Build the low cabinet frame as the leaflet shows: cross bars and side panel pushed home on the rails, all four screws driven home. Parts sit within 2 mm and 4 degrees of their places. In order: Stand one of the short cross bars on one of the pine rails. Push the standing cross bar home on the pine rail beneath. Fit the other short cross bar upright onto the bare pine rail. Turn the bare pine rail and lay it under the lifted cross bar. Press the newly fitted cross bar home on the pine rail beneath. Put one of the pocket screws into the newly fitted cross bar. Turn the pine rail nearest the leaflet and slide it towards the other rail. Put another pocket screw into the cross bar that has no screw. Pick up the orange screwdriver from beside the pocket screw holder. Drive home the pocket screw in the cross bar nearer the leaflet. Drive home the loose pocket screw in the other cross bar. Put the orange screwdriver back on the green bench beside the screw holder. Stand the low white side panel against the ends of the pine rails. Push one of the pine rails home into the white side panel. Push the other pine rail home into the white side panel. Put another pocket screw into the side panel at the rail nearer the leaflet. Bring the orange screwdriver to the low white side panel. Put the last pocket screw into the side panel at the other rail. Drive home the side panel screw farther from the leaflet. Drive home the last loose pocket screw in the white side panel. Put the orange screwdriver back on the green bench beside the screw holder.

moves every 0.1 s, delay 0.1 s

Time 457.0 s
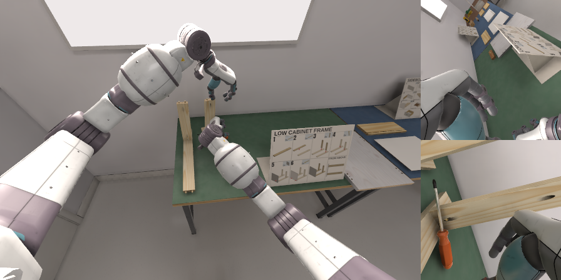C546 R520649418559571538474472592023t521528653i522589655m509554593e568641286 L510586401488595530402494479038t521471653i534413655m509413654e402578330 E502546

R504509506491501526500e517493505
R503510508492501527500e510498500
R502511510493500527500e511497500
R500513512494499527500e510498500
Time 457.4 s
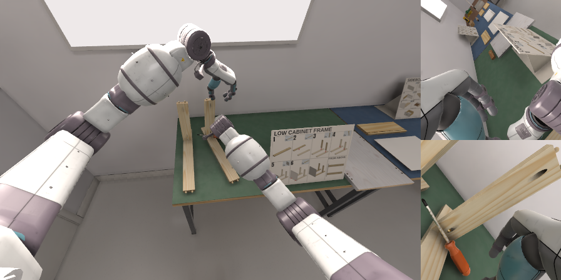C546 R520653420530591528484476596023t521528653i522589655m509554593e574637289 L510586401488595530402494479038t521471653i534413655m509413654e402578330 E502546

R500514515495499526500e506499500
R499514515496499523500
R498512514498499518500
R498507508499499510500
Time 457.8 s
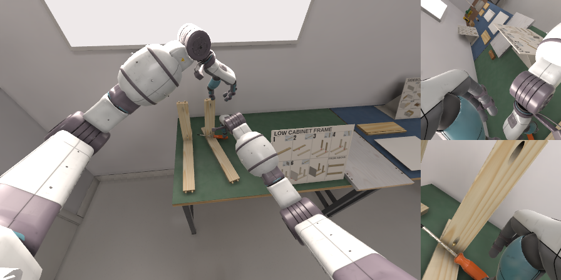C546 R518659424497598520491480597023t521528653i522589655m509554593e576637289 L510586401488595530402494479038t521471653i534413655m509413654e402578330 E502546

R499503503500500504500
hold
hold
hold
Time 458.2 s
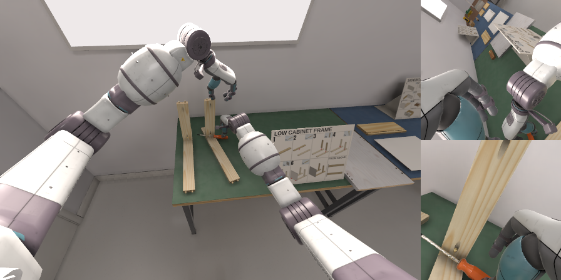C546 R518660427487597519492480598023t521528653i522589655m509554593e576637289 L510586401488595530402494479038t521471653i534413655m509413654e402578330 E502546

R500501500
R500501500
R500503500
hold
